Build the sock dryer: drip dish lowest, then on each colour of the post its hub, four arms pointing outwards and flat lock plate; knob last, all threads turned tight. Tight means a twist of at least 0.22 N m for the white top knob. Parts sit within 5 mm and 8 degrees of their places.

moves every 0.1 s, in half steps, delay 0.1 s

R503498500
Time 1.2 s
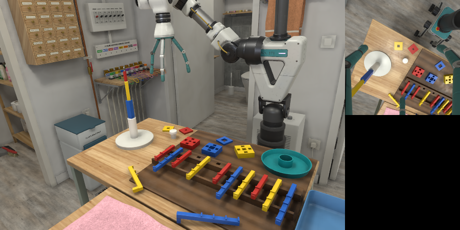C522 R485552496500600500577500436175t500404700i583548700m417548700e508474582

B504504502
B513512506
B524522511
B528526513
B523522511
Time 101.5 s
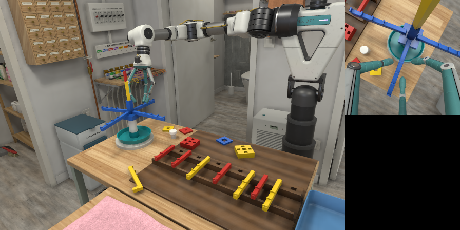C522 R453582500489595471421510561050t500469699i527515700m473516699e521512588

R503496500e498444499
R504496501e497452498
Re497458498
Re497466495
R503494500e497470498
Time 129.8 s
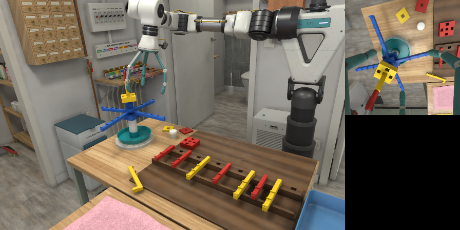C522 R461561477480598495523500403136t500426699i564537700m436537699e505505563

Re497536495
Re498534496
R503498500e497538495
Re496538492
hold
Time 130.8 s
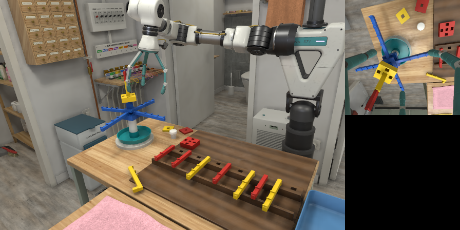C522 R461561477480598495523500403136t500426699i564537700m436537699e503517560

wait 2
R502498481501490498500t500506500i496498500m505497500
R501498460501480498500t500511500i491495500m510494500
R499498423501462496500t500512500i490494500m511494500
R496498392502448494500t500512500i490494500m511494500
R493498367503434492500t500512500i490494500m511494500
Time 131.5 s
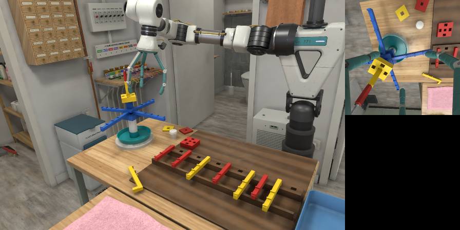C522 R461561471482598494533500405116t500436699i556533700m444532699e502516556

R492500351505426494500t500512500i490494500m511494500
R494512345505420494500t500512500i490494500m511494500
R494526345505416494500t500512500i490494500m511494500e486486356
R494548355507414495500t500512500i490494500m510494500
R493568363505412497500t500511500i490494500m509494500
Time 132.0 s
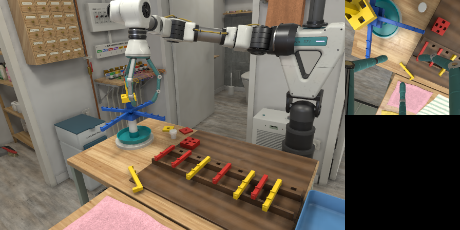C522 R460563440493599491577500436079t500455700i541524700m461523699e496510528

R495590377507414498500t500505500i495498500m504497500
R495608389506416499500t500503500i495497500m503498500
R497622401507418501500t500503499i496498499m504498499
R499626410506420502500t500508498i490494498m510495498
R501624424508426503500t500501500i498499500m501499500
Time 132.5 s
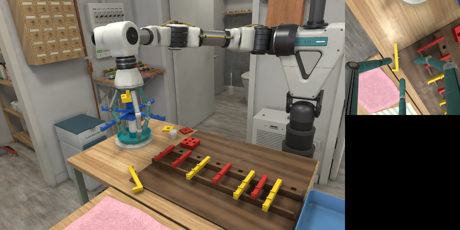C522 R459586412501600495600499499055t500466699i530517699m471517699e499519492

R501616440505432504500t500498501i502501501m498501501
R501592463505446504500
R502568484503462502500i502501500
R502536497500480503500
hold
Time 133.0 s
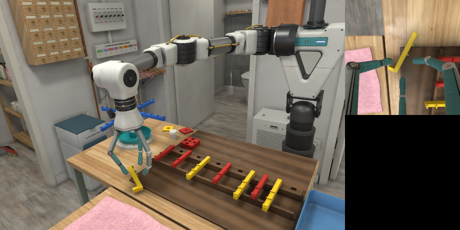C522 R458607402501600500592499539055t500466700i530517700m471517699e504528479

R503500502499498502500
hold
hold
hold
hold
R504514501t500505500i496498500m504498500
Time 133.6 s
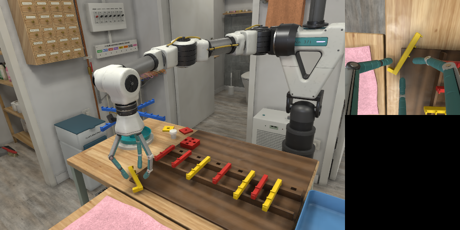C522 R458609402501600500591500542055t500466700i530517699m471517699e504529479

R503530502
R503542502502498501500t500505500i496498500m504498500
R502538501t500505500i496497500m504498500
R504526501t500505500i496497500m504498500
Rt500505500i496498500m504498500
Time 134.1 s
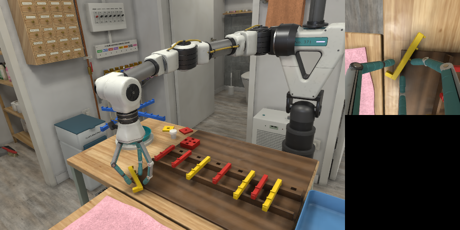C522 R458616402500600500590500543042t500474700i524514699m476514699e504532478

Rt500505500i496498500m504498500
Rt500505500i496498500m504498500
Rt500505500i496498500m504498500
Rt500505500i496498500m504498500
Rt500505500i496498500m503498500
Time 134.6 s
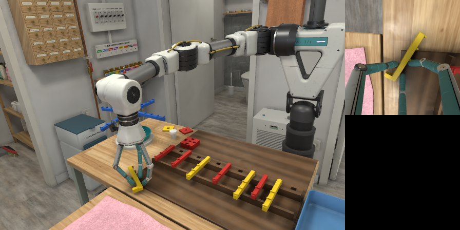C522 R458616402500600500590500543028t500482699i519511699m482511699e504533478

Rt500505500i496498500m503498500
Rt500505500i496498500m503498500
Rt500499500i501500500m504498500
Rt500499499i501500500m504497500
Rm504497500
Rt500508498i492495498m506496498
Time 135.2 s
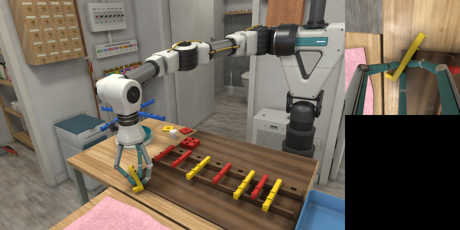C522 R458616402500600500590500543022t500484700i517510699m486509699e504533478

Rt500519494i479488492m518489492
Rt500528489i469482485m529482485
Rt500529488i473481486m529480484
Rt500530487i483481490m519479488
Rt500528488i478481487m523481487
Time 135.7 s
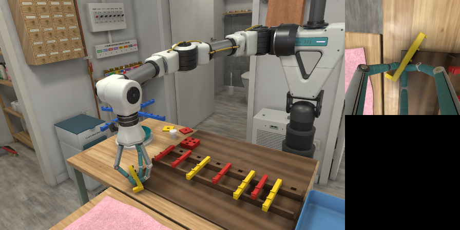C522 R458617402500600500590500543008t500487699i504508696m496508696e504533478

Ri477481487m522481487
Rt500528489
hold
R503494502
R503478502
R505460504499502502500
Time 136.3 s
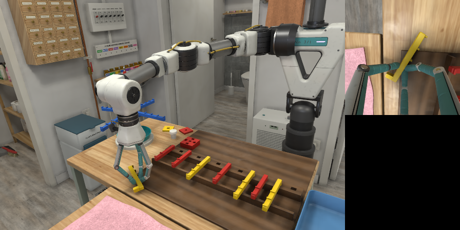C522 R458616402500600500590500543008t500488698i504509696m496509696e504533478

R507444508498506499500
R512438517497514498500
R523440536493532492500
R532438556487550490500
R542434579481568485500
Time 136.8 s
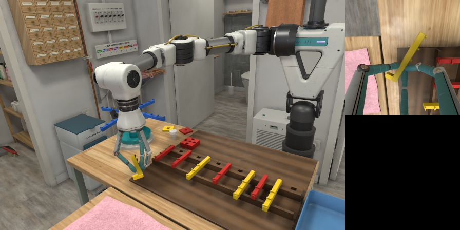C522 R460606405502600498595499532008t500488698i504509696m496509696e501528484

R550428592477578484500e464476678
R557424599473584486500
R561422601471586488500
R557418609471586485500
R550414618469582481500
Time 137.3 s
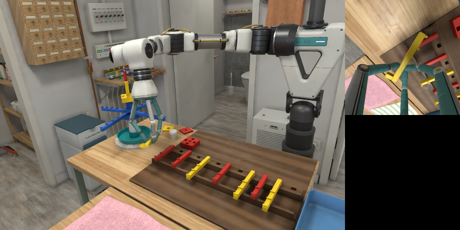C522 R471589425503597474595490470008t500488698i504509696m496509696e495522530

R536412630468572472500
R521412641466562466500
R500414645463546456500
R484418650460532451500
R467424649456516445500
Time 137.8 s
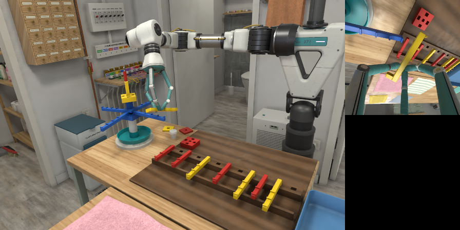C522 R475570453510585448567456440008t500488698i504509696m496509696e507526569

R457430649452506442500
R451432647449500439500
R450436641447498441500
R456450623446502442500
R463468596446510445500
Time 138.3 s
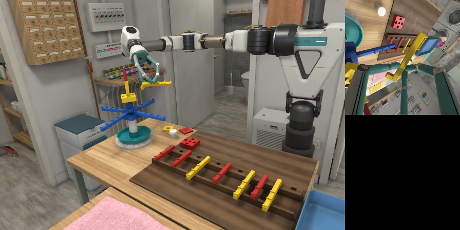C522 R467554482539550423537415463008t500488698i504508696m496509696e517529583

R474496553449522452500
R483518515452532457500
R489534489460534466500
R486538479468530472500
R476538479480520484500
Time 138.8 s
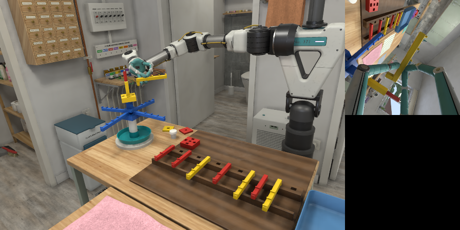C522 R461555486531510405504400491008t500488698i504508696m496509696e522530589

R471532482489512491500
R479520488
hold
Re495514491
R504496501
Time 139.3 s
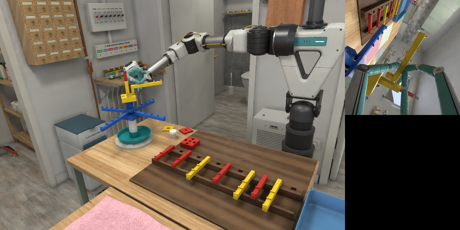C522 R456560484526504404500400496008t500488698i504508696m496509696e520531586

hold
hold
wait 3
R503498502502502501500
R505500504502504501500
R505502504
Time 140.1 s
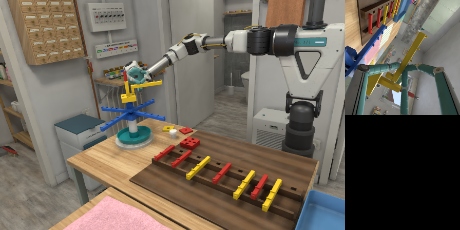C522 R456560484526504404500400495008t500488698i504508696m496509696e520533587

R505504504
R504506501
R503508500
R503508500
R503512500
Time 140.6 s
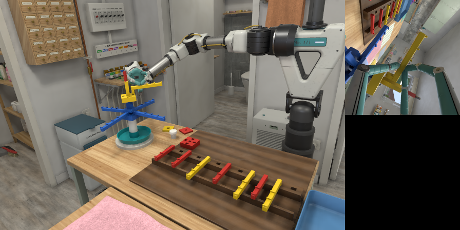C522 R456561484525505403500400495008t500488698i504508696m496509696e521533588

R504516501m522479487
R504520501
R503520502
R502518501t500527489i474481485m518477488
R502512501i473483486m515477489
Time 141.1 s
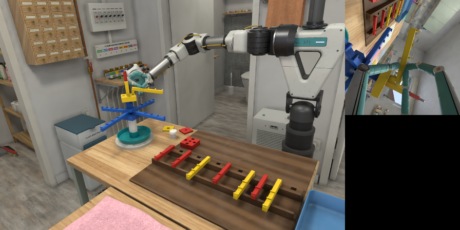C522 R456565485525505403500400495009t500488698i508507697m500510695e520533587

Ri471485485m512477490
Rt500526490m516480489
Ri469486485
R503500500
R503496500t501525490i469487485
R503484500
